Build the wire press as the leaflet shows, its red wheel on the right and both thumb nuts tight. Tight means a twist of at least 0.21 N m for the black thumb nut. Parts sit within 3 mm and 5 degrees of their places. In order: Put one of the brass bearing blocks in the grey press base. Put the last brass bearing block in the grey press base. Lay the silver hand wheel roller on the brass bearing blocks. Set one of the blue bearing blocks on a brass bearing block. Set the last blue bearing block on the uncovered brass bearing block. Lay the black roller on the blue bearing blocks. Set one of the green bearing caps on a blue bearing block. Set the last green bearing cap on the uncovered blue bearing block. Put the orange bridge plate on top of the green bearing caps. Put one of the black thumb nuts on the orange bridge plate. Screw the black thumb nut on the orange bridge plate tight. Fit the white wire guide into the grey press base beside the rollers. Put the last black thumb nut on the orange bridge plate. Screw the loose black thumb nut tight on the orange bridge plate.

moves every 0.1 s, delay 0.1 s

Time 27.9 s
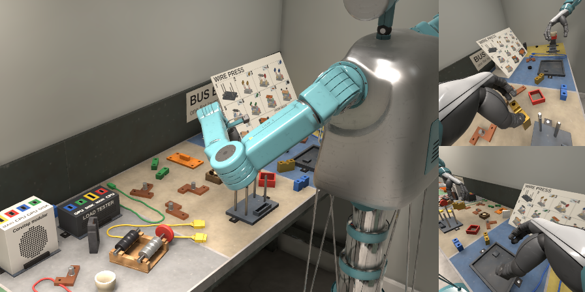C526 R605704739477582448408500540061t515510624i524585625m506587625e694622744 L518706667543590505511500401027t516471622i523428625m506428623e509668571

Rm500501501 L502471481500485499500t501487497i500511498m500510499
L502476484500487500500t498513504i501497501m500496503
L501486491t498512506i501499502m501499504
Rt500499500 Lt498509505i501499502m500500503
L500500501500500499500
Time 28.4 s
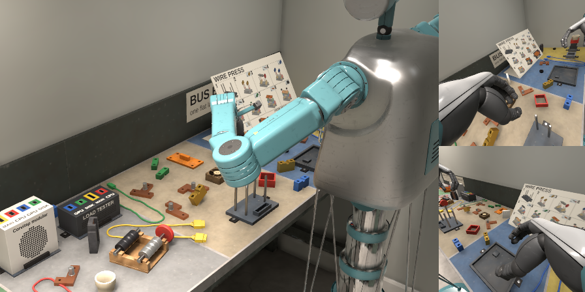C526 R605704739477582448408500540066t515507624i524587625m506588626e694622744 L518694659541590514532501405020t515469624i524434625m507434625e510659557

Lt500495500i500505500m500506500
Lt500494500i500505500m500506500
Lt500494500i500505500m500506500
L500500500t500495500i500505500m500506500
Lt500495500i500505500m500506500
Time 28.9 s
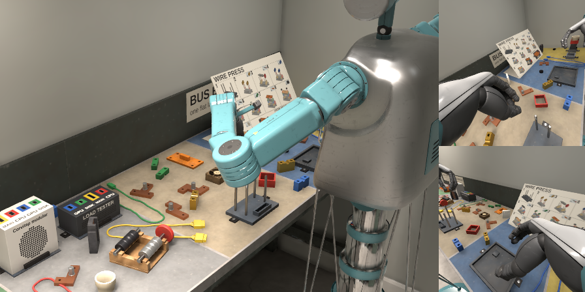C526 R605704739477582448408500540067t515506624i524587625m506588626e694622744 L518694660542590514532500405006t515463625i524441626m506442626e510659558

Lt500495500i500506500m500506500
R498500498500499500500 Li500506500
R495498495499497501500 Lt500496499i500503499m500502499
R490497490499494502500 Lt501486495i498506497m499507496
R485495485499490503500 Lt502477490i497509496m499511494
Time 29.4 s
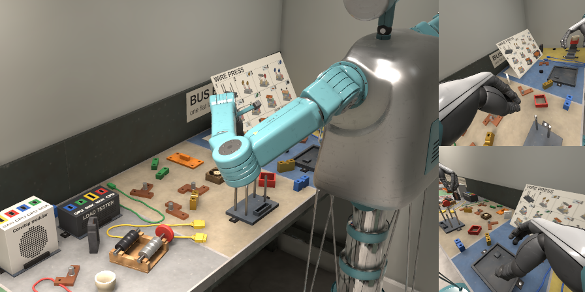C526 R604704738478581446407500537067t515506624i524587625m506588626e694623745 L518694660542590514532500405000t515457625i524448625m506448626e510659558

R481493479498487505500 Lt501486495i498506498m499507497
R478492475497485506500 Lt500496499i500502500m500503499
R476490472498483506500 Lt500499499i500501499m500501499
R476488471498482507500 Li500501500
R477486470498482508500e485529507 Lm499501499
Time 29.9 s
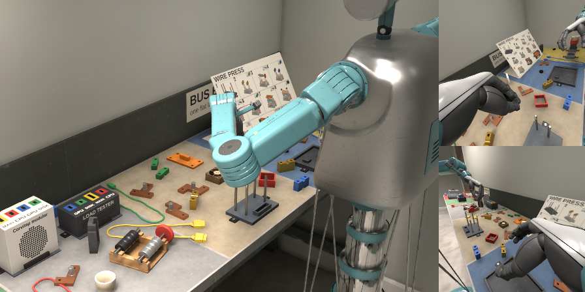C526 R594700725486578439401492512067t515506624i524587625m506588626e689632749 L518694660542590514532500405000t516456624i524447625m506449625e510659558

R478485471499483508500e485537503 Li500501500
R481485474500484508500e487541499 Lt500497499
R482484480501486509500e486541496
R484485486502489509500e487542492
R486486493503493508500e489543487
